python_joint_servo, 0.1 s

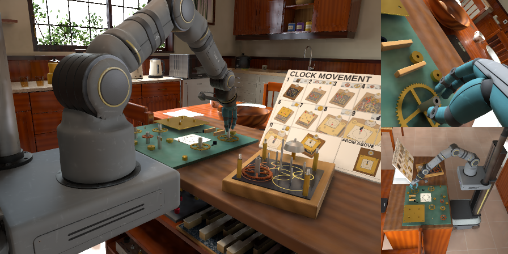R joints -13 49 1 80 10 12 -12, 631 164 58, 4 2 -100, 95 30 4, 22, tips 12 22 105, 20 56 105, 5 57 105. Torso joints 594. Base. Camera -146 -468 323, 66 71 -26, 74 -68 1
arm.servo_j([-0.234, 0.855, 0.013, 1.397, 0.168, 0.209, -0.216])
arm.gripper.move(0.022)
arm.move_thumb(0.012, 0.022, 0.105)
arm.move_index(0.020, 0.056, 0.105)
arm.move_middle(0.005, 0.057, 0.105)
torso.move(0.594)
base.move(0.000, 0.000, 0.000)

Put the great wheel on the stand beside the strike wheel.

arm.servo_j([-0.230, 0.879, 0.019, 1.391, 0.168, 0.191, -0.220])
arm.move_thumb(0.013, 0.022, 0.105)
